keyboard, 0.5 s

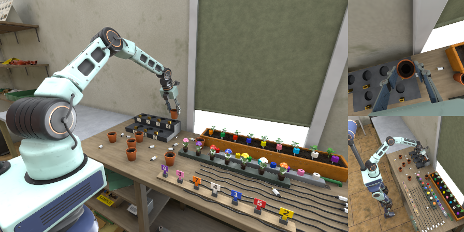R 0 347 1046, 21 91 37, 87 0 -49, 52. Base. Camera 516, 0 35 94, 100 1 0

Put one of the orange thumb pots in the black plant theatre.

> a10 f18 w19 x4
